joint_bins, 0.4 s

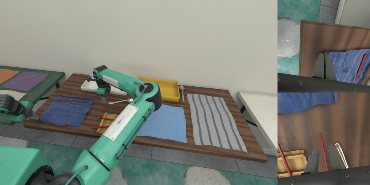R joints 107 32 -109 87 -75 80 -37, 654 -170 63, 0 2 -100, 100 -3 0, 22. L joints 105 57 -109 136 -113 69 -11, 487 203 29, 41 -12 -91, 91 -5 42, 2. Torso joints 471. Base. Camera -41 -431 698, 78 4 -62, 8 -100 4

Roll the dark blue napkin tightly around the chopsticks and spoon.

126 151 124 138 119 127 117 50 128 128 128 128 128 128 128 0 128 128 128 128
